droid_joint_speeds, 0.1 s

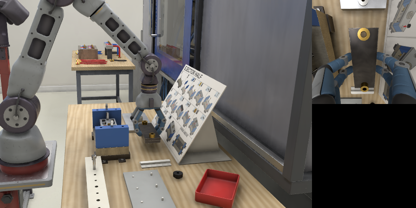R joints 1 16 120 0 45 -2, 755 -10 907, 0 0 -100, 100 1 0, 51, tips 19 -33 146, 18 34 146, -18 34 146, -18 -33 146. Torso joints 322. Base. Camera 504 -1166 1353, 23 93 -28, 97 -23 2

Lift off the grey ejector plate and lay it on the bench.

[0.00, 0.16, 0.08, 0.00, -0.24, 0.00, 0.71, 0.000, 0.000, 0.000, 0.000, 0.000, 0.000, 0.000, 0.000, 0.000, 0.000, 0.000, 0.000, 0.000, 0.000, 0.000, 0.00]
